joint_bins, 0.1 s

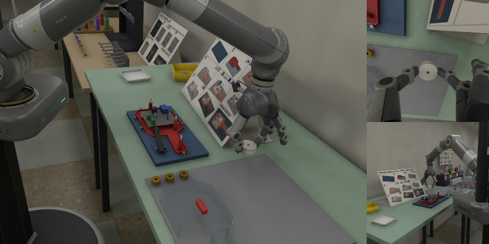R joints -2 47 0 67 -22 78 -56, 747 18 944, 1 0 -100, 81 58 1, 40, tips 0 -33 175, 30 108 170, 0 31 178, -30 107 170. Torso joints 718. Base. Camera 608 -770 1450, -6 86 -51, 99 12 9

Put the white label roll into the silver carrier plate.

130 120 128 137 129 126 127 43 128 128 128 128 126 129 128 128 128 128 126 129 128 128 128 128
